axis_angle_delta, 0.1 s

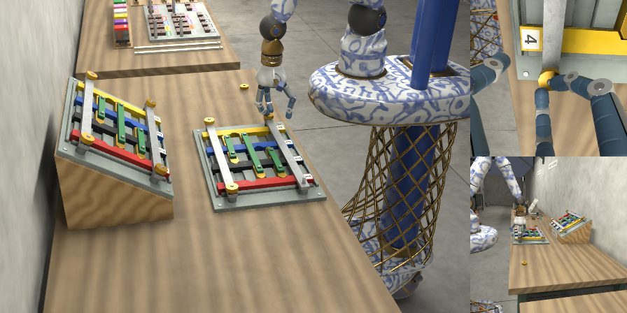R 375 107 61, 1 2 -100, 89 -45 0, 39, tips 0 -57 147, 7 6 141, -17 0 144. Base. Camera 741 1559 784, -15 -85 -51, -98 18 0

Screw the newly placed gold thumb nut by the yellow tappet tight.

position: -0.1 0.2 -1.3; rotation: 0.01 0.04 -1.00 11.4; gripper: 3.7; thumb: 0.0 0.0 0.0; index: 0.2 -0.1 0.3; middle: 0.7 0.6 0.0
base: 0.0 0.0 0.0
